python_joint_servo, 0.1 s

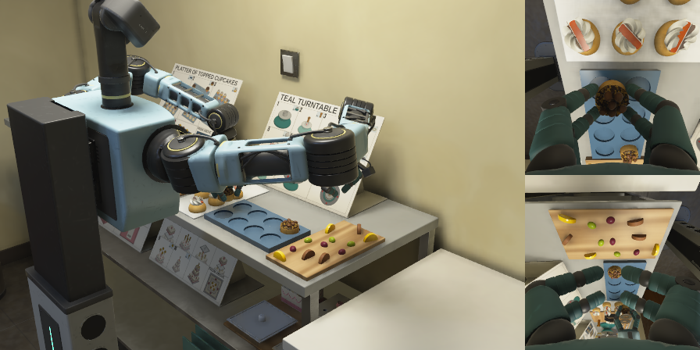R joints 107 61 -106 101 111 -78 -144, 480 -238 166, 0 28 -96, -100 -1 0, 18, tips 19 -17 109, 19 17 109, -19 17 109, -19 -17 109. L joints 101 37 -112 113 -88 73 74, 418 110 73, 2 1 -100, 100 1 2, 34, tips 19 24 131, 19 -26 131, -19 -24 130, -19 23 130. Torso joints 709. Base. Camera -552 -1180 774, 60 70 -37, 76 -65 -1
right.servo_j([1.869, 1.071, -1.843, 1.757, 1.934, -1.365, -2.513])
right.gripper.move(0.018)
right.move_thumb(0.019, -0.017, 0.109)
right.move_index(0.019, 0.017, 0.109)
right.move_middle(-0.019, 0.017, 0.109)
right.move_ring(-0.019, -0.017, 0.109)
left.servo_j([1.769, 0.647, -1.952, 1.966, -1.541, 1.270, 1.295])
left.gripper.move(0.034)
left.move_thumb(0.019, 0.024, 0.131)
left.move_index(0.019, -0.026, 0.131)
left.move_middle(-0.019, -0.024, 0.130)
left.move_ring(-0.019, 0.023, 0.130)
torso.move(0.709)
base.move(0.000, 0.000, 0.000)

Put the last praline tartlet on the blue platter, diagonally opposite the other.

right.servo_j([1.869, 1.070, -1.843, 1.757, 1.933, -1.364, -2.513])
right.gripper.move(0.019)
right.move_index(0.019, 0.018, 0.109)
right.move_middle(-0.019, 0.018, 0.109)
right.move_ring(-0.019, -0.018, 0.109)
left.servo_j([1.727, 0.625, -1.977, 2.003, -1.588, 1.232, 1.363])
left.gripper.move(0.019)
left.move_thumb(0.019, 0.022, 0.131)
left.move_index(0.019, -0.021, 0.130)
left.move_middle(-0.019, -0.022, 0.130)
left.move_ring(-0.019, 0.022, 0.130)
